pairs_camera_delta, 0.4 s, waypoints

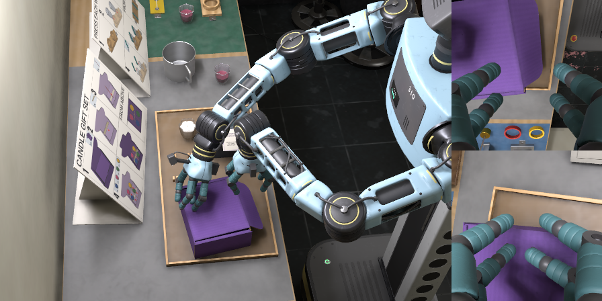R -104 137 1882, -32 90 30, -33 -41 85, 24, tips 19 -20 131, 19 20 131, -19 5 124, -19 -20 131. L 60 84 1821, -1 62 78, 99 -10 9, 52, tips 19 34 131, 19 -34 131, -19 -34 131, -19 34 131. Base. Camera 1663, 2 -62 -79

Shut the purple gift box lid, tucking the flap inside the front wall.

R: position x=+2 y=+13 z=+11 rotation rx=-0.2 ry=+0.2 rz=+0.4 middle middle_x=+0 middle_y=+58 middle_z=+5 | L: position x=-5 y=+2 z=+0 rotation rx=-0.1 ry=-0.7 rz=-0.4 grip=+1 thumb thumb_x=+0 thumb_y=+0 thumb_z=+0 index index_x=+0 index_y=+0 index_z=+0 middle middle_x=+0 middle_y=+0 middle_z=+0 ring ring_x=+0 ring_y=+0 ring_z=+0 | base forward=+0 left=+0 turn_left=+0.0
